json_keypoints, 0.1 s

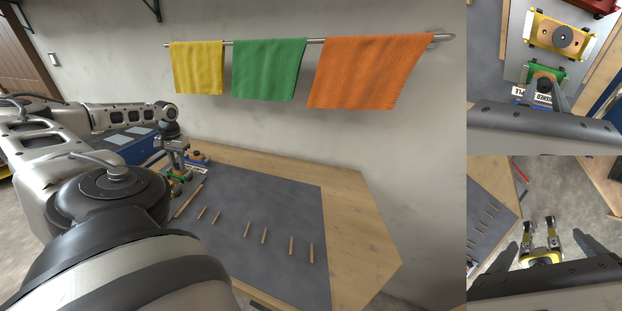R 280 -101 282, 0 0 -100, 0 -100 0, 110. L 187 604 75, 0 0 -100, -62 79 0, 28. Base. Head 56 32. Camera 90 74 430, 47 70 -54, 83 -56 0
{"right": {"points": [280.3, -100.5, 401.7, 280.3, -35.6, 281.6, 280.3, -165.6, 281.7]}, "left": {"points": [187.3, 604.4, 194.5, 172.2, 623.4, 74.5, 202.0, 585.3, 74.5]}, "base": [0.0, 0.0, 0.000], "head": [0.977, 0.566]}

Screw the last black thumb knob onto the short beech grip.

{"right": {"points": [280.3, -100.5, 401.7, 280.4, -35.6, 281.7, 280.3, -165.6, 281.7]}, "left": {"points": [187.3, 604.3, 194.4, 169.2, 627.4, 74.4, 205.1, 581.4, 74.4]}}
